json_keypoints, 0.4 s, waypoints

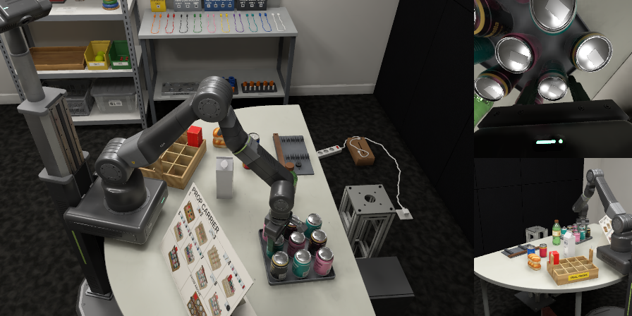R 618 -31 87, 0 0 -100, -37 -93 0, 58. Base. Camera 649 -879 1184, -15 74 -65, 98 22 2
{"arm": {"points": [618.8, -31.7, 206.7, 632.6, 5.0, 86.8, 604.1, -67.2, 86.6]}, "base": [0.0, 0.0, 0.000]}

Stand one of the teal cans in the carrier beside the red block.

{"arm": {"points": [618.8, -32.4, 217.8, 630.7, -0.4, 97.9, 605.9, -63.3, 97.7]}, "base": [0.0, -0.1, 0.000]}
